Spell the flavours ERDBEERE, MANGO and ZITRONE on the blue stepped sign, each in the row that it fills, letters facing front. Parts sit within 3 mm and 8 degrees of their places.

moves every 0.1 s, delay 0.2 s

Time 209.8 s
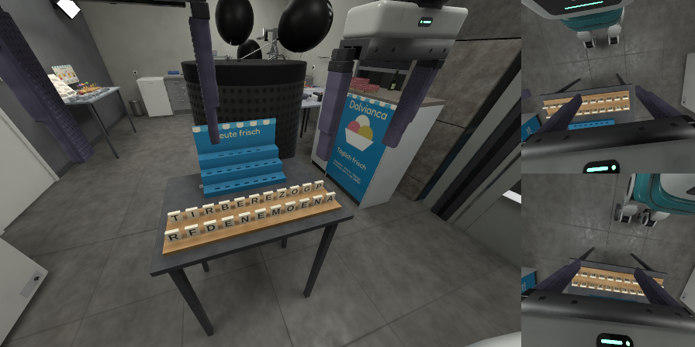C535 R541535316500600500405500468128e602486276 L468524297500600500405500468128e421477242 E481535

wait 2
L500501502501500500500
L499503506502501500500
L498504510504502500500
L498506514505502500500e493505504
L498507517507503500500e491507505
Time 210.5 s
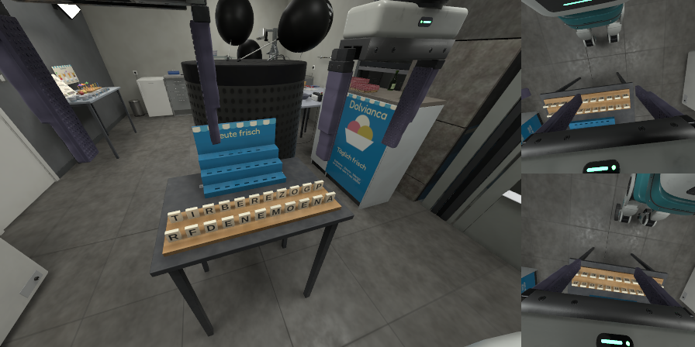C535 R541535316500600500405500468128e602486276 L468525299500600502405501469128e421478242 E481535

L497508521509504500500e490507504
L497508525511505500500e489508504
L498507528512506499500e487510506
L498506532514507499500e486511506
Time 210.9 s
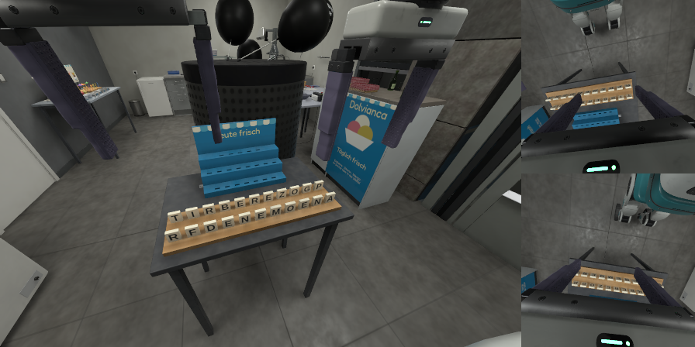C535 R541535316500600500405500468128e602486276 L467528307500599514404504474128e418480244 E481535

L499504535516508499500e485512506
L501502536518509500500e484514506
L503498537520510499500e482516506
L506493538522512499500e481518505
